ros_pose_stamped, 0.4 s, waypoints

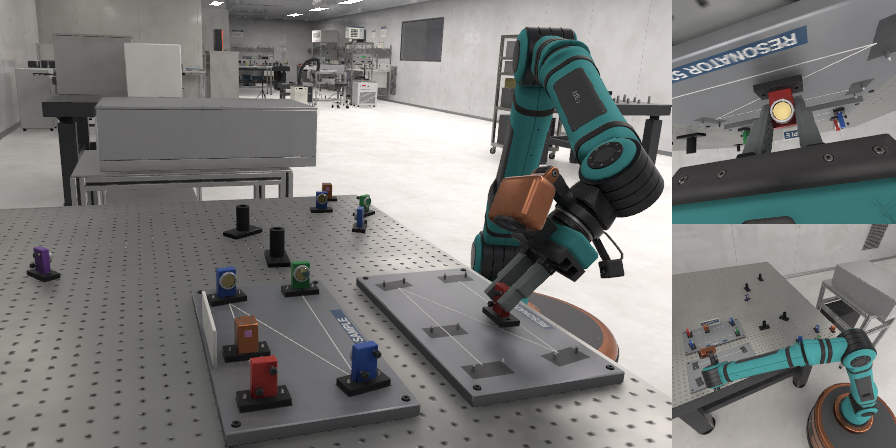R 666 613 54, 68 -18 -71, 26 97 0, 25. Base. Camera 1235 1165 354, -47 -84 -26, -88 48 3
pose: {position: {x: 0.6664, y: 0.6134, z: 0.0540}, orientation: {x: 0.118, y: 0.917, z: -0.051, w: 0.378}}
gripper: {position: 0.0255}
base: {forward: 0.0000, left: 0.0000, turn_left: 0.000}

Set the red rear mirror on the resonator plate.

pose: {position: {x: 0.6759, y: 0.6224, z: 0.0918}, orientation: {x: 0.007, y: 0.924, z: -0.001, w: 0.383}}
gripper: {position: 0.0004}
